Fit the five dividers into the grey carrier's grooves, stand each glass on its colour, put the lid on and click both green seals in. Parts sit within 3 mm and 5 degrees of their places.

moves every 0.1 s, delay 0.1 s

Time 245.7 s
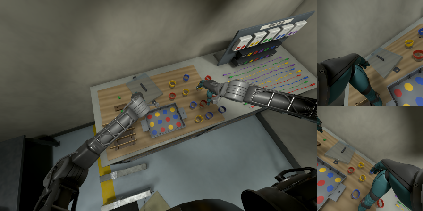C566 R563650337500600500465500594096t515488623i521606624m504606625r487607622e642572264 L472667331500600501534501406096t515512623i521394624m504394625r487393622e418622239

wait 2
Re501504498
Re501511495 L500499500e499503501
Re502518493 Le499505501
R500499500e502520492 Le499507502
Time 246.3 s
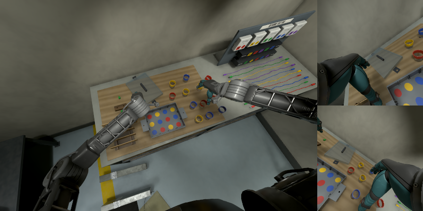C566 R563649337500600500465500594096t515488623i521606624m504606625r487607622e642575263 L472666331500600501534501406096t515512623i521394624m504394625r487393622e418621239

Re502521492 Le498507502
Re501522493 Le498509503
Re501523493 Le498510503
Re501524494 Le498512503
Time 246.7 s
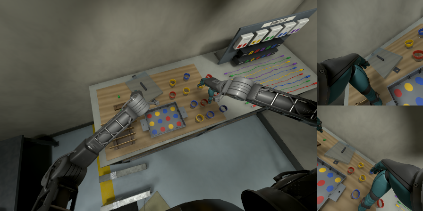C566 R562645337500600500465500594096t515488623i521606624m504606625r487607622e643577261 L472661331500600501534501406096t515512623i521394624m504394625r487393622e418620240

Re501524495 Le498513504
Re501524496 Le498514504
Re500524496 Le498514505
R500499500e500524497 Le499515505
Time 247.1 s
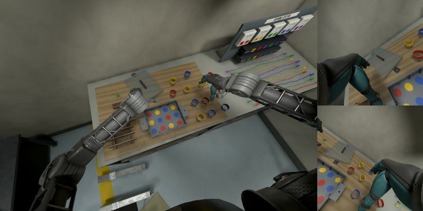C566 R562637337500600500465500594096t515488623i521606624m504606625r487607622e643581258 L472653331500600501534501406096t515512623i521394624m504394625r487393622e417618242

Re500524498 L500499501e499515505
Re500522499 Le499515506
Re500521500 L500499501e499515506
Re500521501 Le499516506
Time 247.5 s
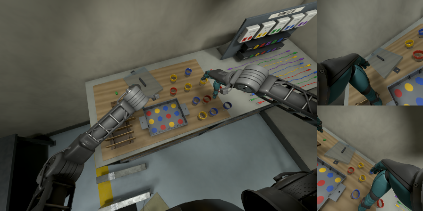C566 R562629337500600500465500594096t515488623i521606624m504606625r487607622e643581258 L472646331500600501534501406096t515512623i521394624m504394625r487393622e416615243

Re500521502 Le499516506
Re500521502 Le500515507
Re500519503 Le500515506
Re500518503 Le500514506
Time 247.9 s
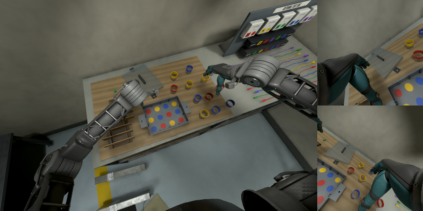C566 R563620337500600500465500594096t515488623i521606624m504606625r487607622e643580258 L472636331500600501534501406096t515512623i521394624m504394625r487393622e416612246

Re500516503 Le500514506
Re500516504 Le500514506
Re500515504 Le501514507
Re500516504 Le501514507
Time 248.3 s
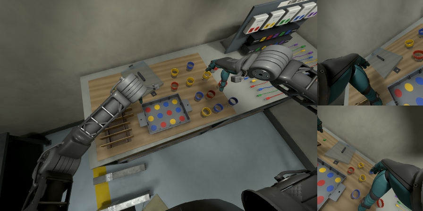C566 R562610337501600500465500594096t515488623i521606624m504606625r487607622e643579260 L473627331500600501534501406096t515512623i521394624m504394625r487393622e416609249

Re500515504 Le501514507
Re500514505 L499500501e501513507
Re500513504 Le501513507
Re500512504 Le502512507
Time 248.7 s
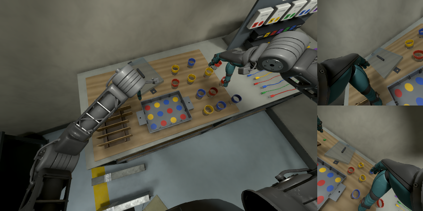C566 R563602337501600500465500594096t515488623i521606624m504606625r487607622e643575261 L472619331500600501534501406096t515512623i521394624m504394625r487393622e416605251

Re500509503 Le502510506
Re500507503 Le501508504
Re500506502 L500501500e501506503
Re500505501 Le501506503
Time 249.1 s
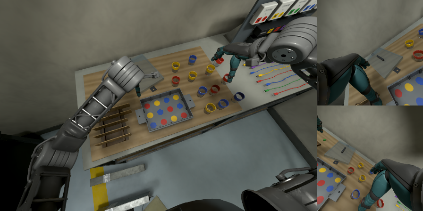C566 R563595337501600500466500594096t515488623i521606624m504606625r487607622e643572263 L472611331500600501534501406096t515512623i521394624m504394625r487393622e417603254

hold
Re500503500 Le500503502
R500500500500500501500
hold
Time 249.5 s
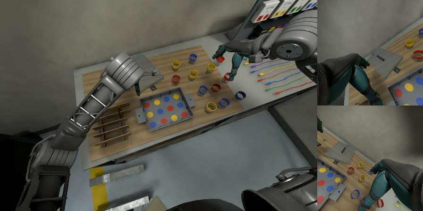C566 R563592337500600500465500594096t515488623i521606624m504606625r487607622e643571263 L472609331500600501534501406096t515512623i521394624m504394625r487393622e417602254

hold
hold
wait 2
Li501500500r500513502
Li502500500m501500500r501546492
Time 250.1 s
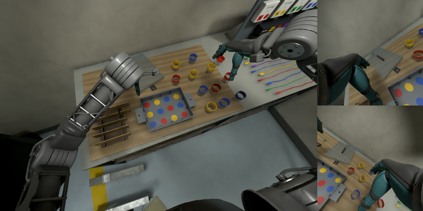C566 R563592337500600500465500594096t515488623i521606624m504606625r487607622e643571263 L472609331500600501534501406096t515512623i521394624m504394625r487397622e417602254

Li502500500m502500500r502560468
Lr502547450
Lr502520459
hold
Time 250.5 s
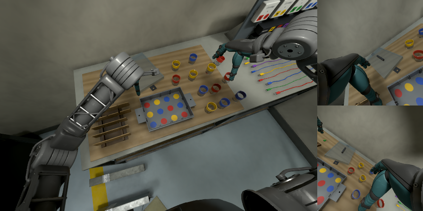C566 R563592337500600500465500594096t515488623i521606624m504606625r487607622e643571263 L472609331500600501534501406096t515512623i523395624m506394625r490459581e417602254

Lr500501493
Lt500498501i500503501m500502500r500499495
L494505497t500488501i500515501m500512500
L487513493t500489501
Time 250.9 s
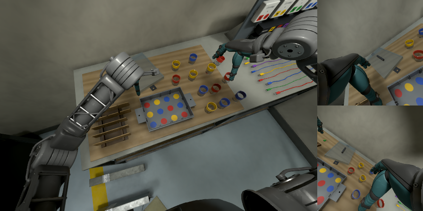C566 R563592337500600500465500594096t515488623i521606624m504606625r487607622e643571263 L472609331500600501534501406093t515508624i523401626m506398625r490460567e417602254

L476523488t500487500i501511500m500512500
L469530484500501500500t500488500i501510500m500512500
L464534482t500487500i500511500m500512500
L463536481t500486500i500511500m500512500
